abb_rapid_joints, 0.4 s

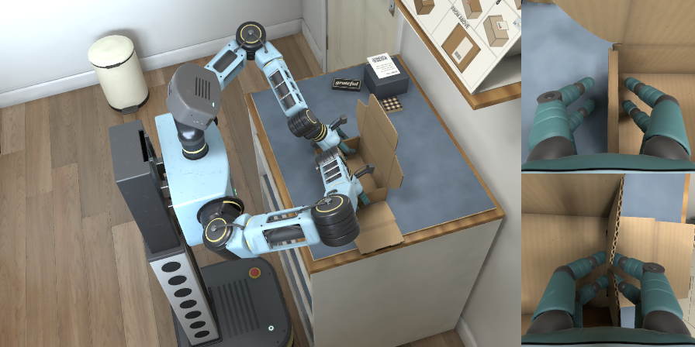R joints 115 25 -122 114 -101 67 -4, 475 -93 33, 38 -12 -92, 3 -99 14, 0, tips 19 -7 128, 19 6 126, -19 8 127, -19 -5 126. L joints 108 38 -119 123 -128 68 8, 503 118 41, 62 3 -79, 3 -100 -1, 39, tips 19 29 131, 19 -26 130, -19 -27 131, -19 29 131. Torso joints 622. Base. Camera 70 -973 1422, 9 61 -78, 96 -26 -10
T_ROB_R: MoveAbsJ [115.2,25.2,-122.1,113.7,-100.9,67.5,-4.1], vmax, fine, tool0;
T_ROB_R: g_MoveTo 0.0;
T_ROB_R: Set_thumb [19.0,-7.5,128.1];
T_ROB_R: Set_index [18.6,5.5,126.3];
T_ROB_R: Set_middle [-18.6,8.0,127.5];
T_ROB_R: Set_ring [-18.6,-4.7,125.8];
T_ROB_L: MoveAbsJ [108.4,37.6,-119.4,122.8,-128.2,68.3,8.3], vmax, fine, tool0;
T_ROB_L: g_MoveTo 38.8;
T_ROB_L: Set_thumb [18.6,29.1,130.8];
T_ROB_L: Set_index [18.6,-25.9,130.5];
T_ROB_L: Set_middle [-18.6,-26.8,130.5];
T_ROB_L: Set_ring [-18.6,29.3,130.5];
Set_torso [622.2];
Set_base [0.0,0.0,0.0];

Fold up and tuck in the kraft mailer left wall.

T_ROB_R: MoveAbsJ [114.0,24.9,-123.0,113.0,-101.7,66.7,-3.9], vmax, fine, tool0;
T_ROB_R: Set_thumb [18.7,7.0,119.9];
T_ROB_R: Set_index [18.6,-14.5,114.4];
T_ROB_R: Set_middle [-18.6,-15.6,113.8];
T_ROB_R: Set_ring [-18.6,14.4,114.5];
T_ROB_L: MoveAbsJ [108.6,36.4,-117.8,121.7,-122.5,68.6,6.5], vmax, fine, tool0;
T_ROB_L: g_MoveTo 41.3;
T_ROB_L: Set_thumb [18.6,28.9,131.1];
T_ROB_L: Set_index [18.6,-28.9,130.5];
T_ROB_L: Set_middle [-18.6,-29.1,130.8];
T_ROB_L: Set_ring [-18.6,28.0,131.3];
Set_torso [621.2];
